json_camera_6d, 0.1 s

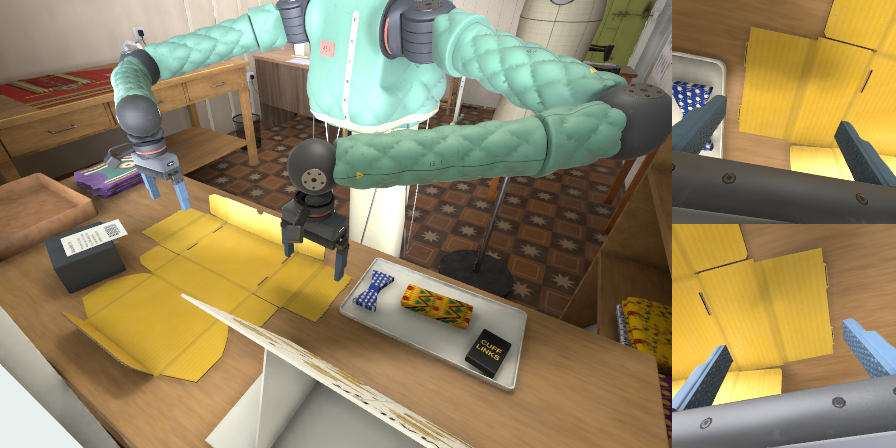R -415 -62 861, 5 83 56, -85 -26 46, 110. L -44 73 677, -5 79 61, -85 -36 39, 108. Base. Camera 1390, 0 -81 -59
{"right": {"position": [-0.415, -0.062, 0.861], "rotation": [-0.525, 0.498, -0.690, -0.850, -0.263, 0.457], "gripper": 0.110}, "left": {"position": [-0.044, 0.073, 0.677], "rotation": [-0.526, 0.499, -0.689, -0.849, -0.358, 0.389], "gripper": 0.108}, "base": [0.000, 0.000, 0.000]}

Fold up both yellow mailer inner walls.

{"right": {"position": [-0.418, -0.034, 0.883], "rotation": [-0.522, 0.499, -0.692, -0.852, -0.262, 0.453], "gripper": 0.110}, "left": {"position": [-0.042, 0.103, 0.696], "rotation": [-0.528, 0.500, -0.686, -0.848, -0.359, 0.391], "gripper": 0.108}, "base": [0.000, 0.000, 0.000]}
